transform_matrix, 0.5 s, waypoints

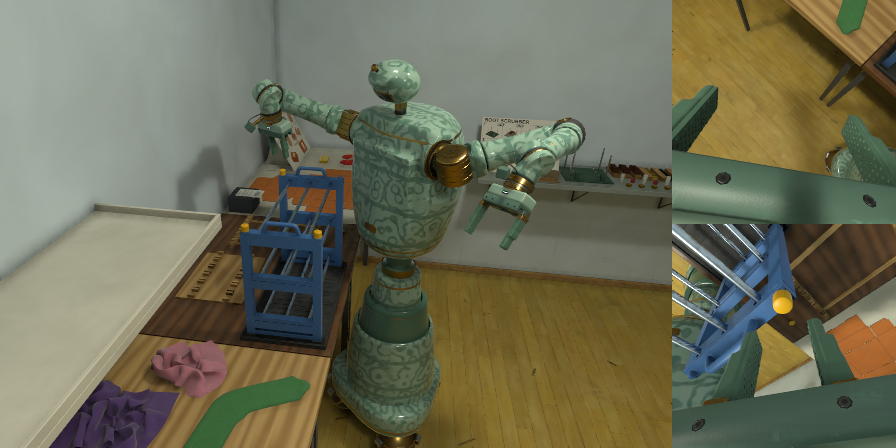R 340 -257 437, -23 -6 -97, 26 -96 0, 42. L 243 527 442, 63 0 -78, -18 -97 -15, 110. Base. Camera 1157 1158 1004, -53 -71 -46, -81 59 2
right matrix: 0.936 0.263 -0.234 0.340 0.256 -0.965 -0.063 -0.257 -0.242 -0.001 -0.970 0.437; gripper: 0.042
left matrix: 0.754 -0.180 0.631 0.243 -0.234 -0.972 0.002 0.527 0.614 -0.149 -0.775 0.442; gripper: 0.110
base: 0.000 0.000 0.000

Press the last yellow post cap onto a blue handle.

right matrix: 0.934 0.271 -0.234 0.340 0.264 -0.963 -0.064 -0.257 -0.242 -0.002 -0.970 0.437
left matrix: 0.755 -0.187 0.628 0.244 -0.237 -0.972 -0.004 0.526 0.611 -0.145 -0.778 0.442
base: -0.018 0.009 -0.062
